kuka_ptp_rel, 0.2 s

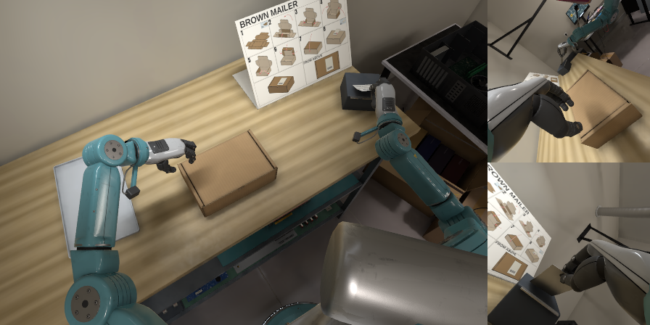R joints 15 43 3 115 -28 -52 63, 586 -506 145, 68 -46 -58, 48 -32 82, 0, tips 15 42 123, 22 50 125, 5 52 124. L joints 97 30 -68 62 115 -75 -61, 627 121 176, 9 -18 -98, -3 98 -18, 36, tips 15 -21 124, 21 -72 126, 4 -73 125. Torso joints 209. Base. Camera 180 175 913, 43 -23 -87, -49 -87 -1

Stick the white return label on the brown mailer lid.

R: PTP_REL {A1 1.70, A2 3.30, A3 1.09, A4 4.78, A5 5.95, A6 -5.49, A7 -3.58}
L: PTP_REL {A1 -0.14, A2 0.01, A3 -0.03, A4 0.02, A5 -0.02, A6 0.09, A7 -0.06}
L: GRIP(36.9)
SET_torso({t1 1.0})
